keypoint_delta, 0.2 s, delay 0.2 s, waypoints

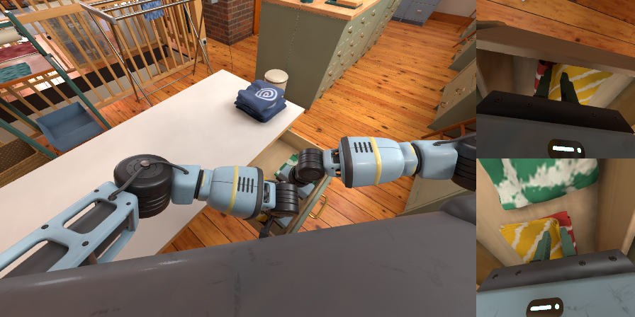R 177 600 256, -13 99 1, 72 10 -68, 20. L 102 600 176, -5 99 12, -74 -12 66, 20. Base. Head -8 55. Camera 1309, 0 82 57, 100 0 0

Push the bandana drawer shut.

R500495499509503492509500493 L501497497509502495509498494 B500500500
